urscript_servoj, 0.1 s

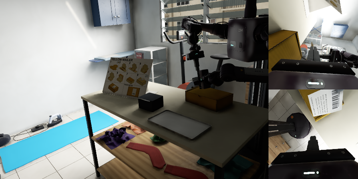R joints 109 40 -101 121 -71 19 86, 380 -70 973, -8 21 -97, 100 -3 -9, 0. L joints 20 50 -25 103 -56 26 126, 476 82 950, 13 -96 -25, 4 -25 97, 0. Torso joints 699. Base. Camera 1048 1244 1337, -14 -94 -32, -98 18 -9
servoj([1.9109, 0.6950, -1.7694, 2.1160, -1.2460, 0.3369, 1.5071]) # right
rq_move(255) # right
servoj([0.3538, 0.8643, -0.4369, 1.7992, -0.9794, 0.4591, 2.1987]) # left
rq_move(255) # left
set_torso([0.699])
set_base([0.000, 0.000, 0.0000])

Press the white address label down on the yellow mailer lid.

servoj([1.9111, 0.6965, -1.7691, 2.1178, -1.2457, 0.3363, 1.5077]) # right
servoj([0.3531, 0.8643, -0.4366, 1.8006, -0.9788, 0.4582, 2.1992]) # left
rq_move(254) # left
set_base([-0.001, 0.000, 0.1065])
